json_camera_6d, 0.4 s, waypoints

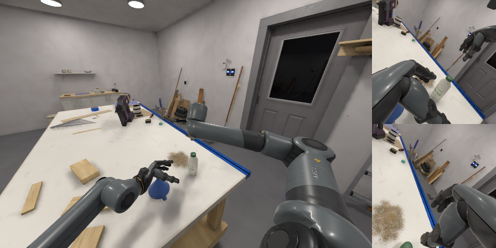R 34 51 684, 0 80 60, 7 -60 80, 58, tips 17 10 124, 27 84 125, 6 84 125, -16 84 121. L -60 205 541, 85 25 47, 36 37 -86, 91, tips 17 8 123, 28 -98 126, 6 -102 124, -18 -102 121. Camera 598, 0 -92 -40
{"right": {"position": [0.034, 0.051, 0.684], "rotation": [-0.998, -0.041, 0.056, 0.069, -0.596, 0.800], "gripper": 0.058, "thumb": [0.017, 0.010, 0.124], "index": [0.027, 0.084, 0.125], "middle": [0.006, 0.084, 0.125], "ring": [-0.016, 0.084, 0.121]}, "left": {"position": [-0.060, 0.205, 0.541], "rotation": [0.388, -0.894, -0.222, 0.362, 0.369, -0.856], "gripper": 0.091, "thumb": [0.017, 0.008, 0.123], "index": [0.028, -0.098, 0.126], "middle": [0.006, -0.102, 0.124], "ring": [-0.018, -0.102, 0.121]}}

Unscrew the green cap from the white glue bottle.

{"right": {"position": [0.049, 0.104, 0.697], "rotation": [-0.972, -0.086, 0.217, 0.233, -0.391, 0.890], "gripper": 0.058, "thumb": [0.017, 0.009, 0.124], "index": [0.027, 0.084, 0.125], "middle": [0.006, 0.083, 0.125], "ring": [-0.015, 0.084, 0.121]}, "left": {"position": [-0.060, 0.205, 0.541], "rotation": [0.388, -0.894, -0.222, 0.361, 0.369, -0.856], "gripper": 0.092, "thumb": [0.017, 0.008, 0.123], "index": [0.029, -0.102, 0.124], "middle": [0.006, -0.103, 0.125], "ring": [-0.018, -0.102, 0.121]}}
